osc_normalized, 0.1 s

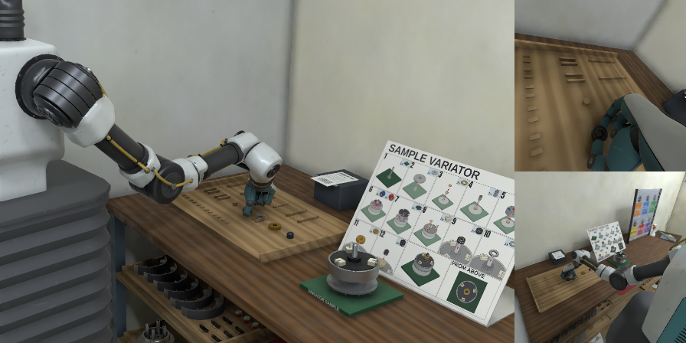R 624 -58 9, -10 18 -98, 82 58 3, 10, tips 18 29 106, 18 64 108, 6 44 64, -10 41 57, -22 41 52. Base. Camera -697 -1370 761, 68 66 -32, 71 -71 4

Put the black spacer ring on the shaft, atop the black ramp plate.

[-0.033, -0.118, 0.064, 0.005, -0.002, 0.007, 1.00, -0.005, -0.012, 0.005, 0.000, 0.000, 0.000, 0.000, 0.006, -0.005, 0.000, 0.000, 0.000, -0.002, 0.005, -0.008, 0.000, 0.000, 0.000]
